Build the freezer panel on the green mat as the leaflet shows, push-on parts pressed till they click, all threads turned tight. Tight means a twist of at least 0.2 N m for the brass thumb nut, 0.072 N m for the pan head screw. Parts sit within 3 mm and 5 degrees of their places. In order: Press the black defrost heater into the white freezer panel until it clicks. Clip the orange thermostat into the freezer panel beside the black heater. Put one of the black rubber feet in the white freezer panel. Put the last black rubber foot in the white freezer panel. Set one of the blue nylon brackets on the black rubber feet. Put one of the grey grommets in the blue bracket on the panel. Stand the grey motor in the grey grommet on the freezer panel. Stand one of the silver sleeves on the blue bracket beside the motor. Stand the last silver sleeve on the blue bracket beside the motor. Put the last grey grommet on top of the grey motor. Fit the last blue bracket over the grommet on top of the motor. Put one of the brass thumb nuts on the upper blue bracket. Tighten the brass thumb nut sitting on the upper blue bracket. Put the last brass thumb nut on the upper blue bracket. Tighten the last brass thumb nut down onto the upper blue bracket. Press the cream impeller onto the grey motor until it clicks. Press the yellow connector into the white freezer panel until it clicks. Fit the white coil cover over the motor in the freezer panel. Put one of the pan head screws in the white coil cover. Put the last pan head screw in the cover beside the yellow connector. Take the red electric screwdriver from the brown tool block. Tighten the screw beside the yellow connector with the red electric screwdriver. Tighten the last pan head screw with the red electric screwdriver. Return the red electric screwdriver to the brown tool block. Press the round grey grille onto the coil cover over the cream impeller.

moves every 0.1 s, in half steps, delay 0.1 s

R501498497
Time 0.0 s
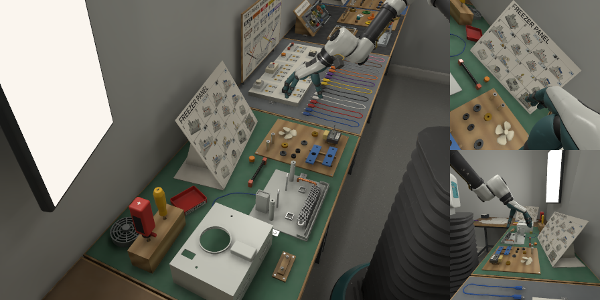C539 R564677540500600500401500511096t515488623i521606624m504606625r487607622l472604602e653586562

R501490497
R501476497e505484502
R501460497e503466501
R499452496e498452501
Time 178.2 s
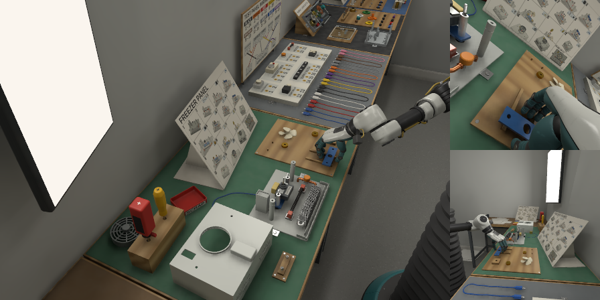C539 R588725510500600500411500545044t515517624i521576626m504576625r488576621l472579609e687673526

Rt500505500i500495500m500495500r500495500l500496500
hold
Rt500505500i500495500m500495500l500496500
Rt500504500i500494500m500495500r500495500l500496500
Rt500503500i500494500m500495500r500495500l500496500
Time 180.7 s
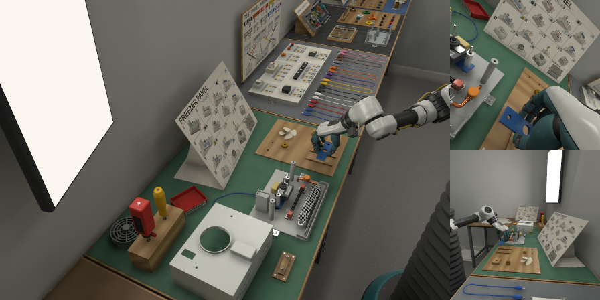C539 R576708499499600500412500547025t516526624i521565626m504566625r487564621l472562609e670682509

R419440419502502500500
R417458413
R418472407
R418488403
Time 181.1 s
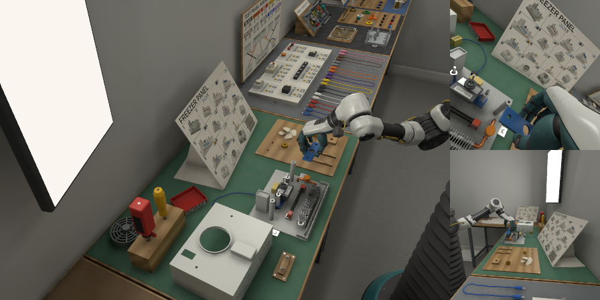C539 R560698484500600500412500548025t516526624i521565626m505566625r487564621l472562609e651684482

R418498403502498500500
R413502410502492500500
R412504424502488502500
R440526453
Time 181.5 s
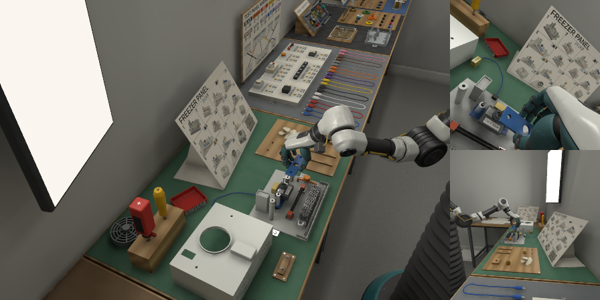C539 R543698466501600501411500545025t516526624i521565626m505566625r487564621l472562609e638676464

R474550480
R498546498
R504520502
hold
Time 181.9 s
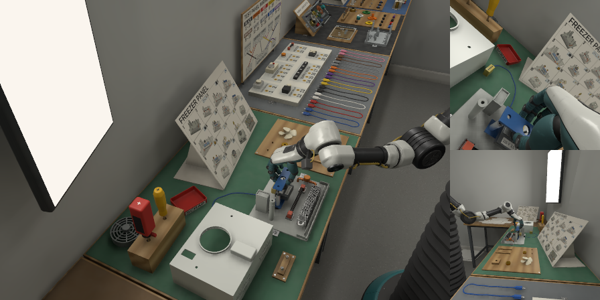C539 R537705462500600501410499543025t516526624i521565626m505566625r487564621l472562609e638675462

hold
hold
R502498498500498500500
hold
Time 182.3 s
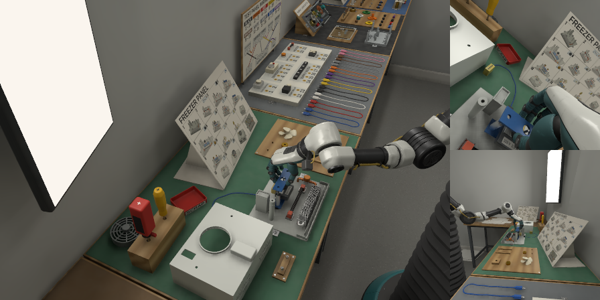C539 R537706462499600501410499543025t516526624i521565626m505566625r487564621l472562609e638676462

R504500500502500500500
R506504499506500501500
R506508497506500499500
R504508496
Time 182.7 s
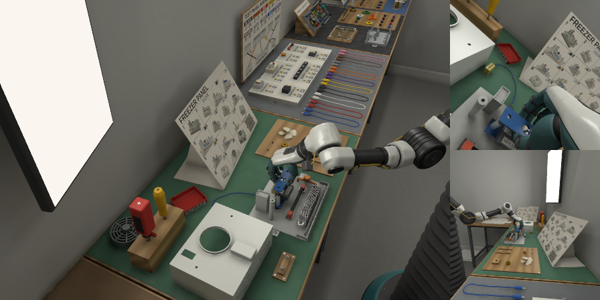C539 R538707462499600503409498542025t516526624i521565626m505566625r487564621l472562609e638676461

R502506498
R502508500
R502508500
R502508500
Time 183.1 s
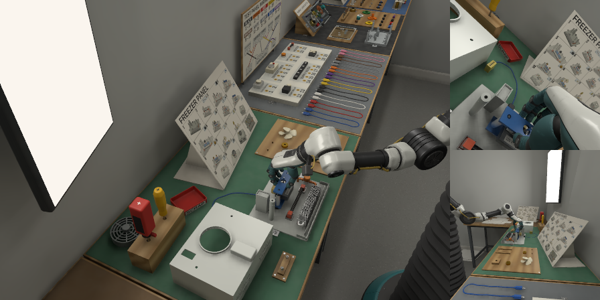C539 R538709462500600504409498542025t516526624i521565626m505566625r487564621l472562609e638676461

R502508498
R504508498
R502508498
R502506498
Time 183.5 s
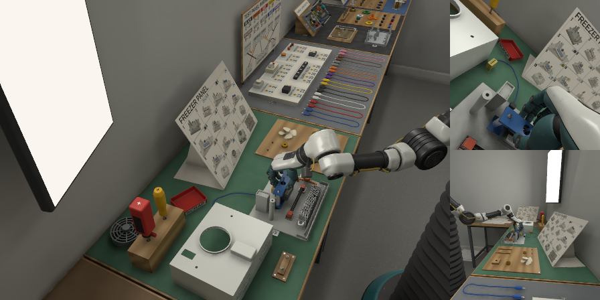C539 R538711462500600504409498542025t516526624i521565626m505566625r487564621l472562609e639676461

R502502498
hold
hold
Rt500510498i500493498m500497499
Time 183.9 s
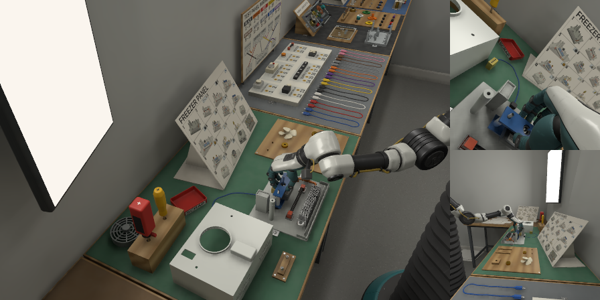C539 R538712462500600504409498542026t515525624i521565626m505566625r487565621l472562609e639676461

R502500498t500499500i500499500m500499500
Rt500498500i500502500m500502500r500502500l500502500
Rt500496500i500504500m500504500r500505500l500505500
Rt500494500i500510500m500508500r500508500l500510500
Ri500508500r500508500l500511500
Rt500498500i500504500l501510500
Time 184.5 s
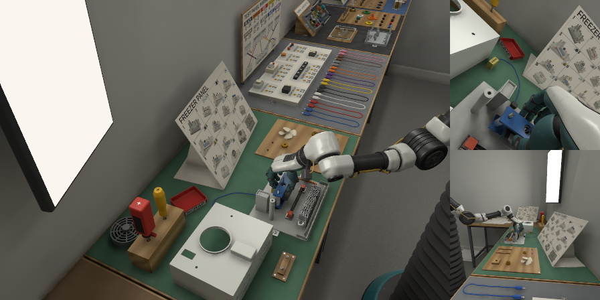C539 R538712462500600504409498542037t515520624i521572626m504571625r487571621l472569610e639676461

Rt500501500
hold
hold
R502486500
R502468498
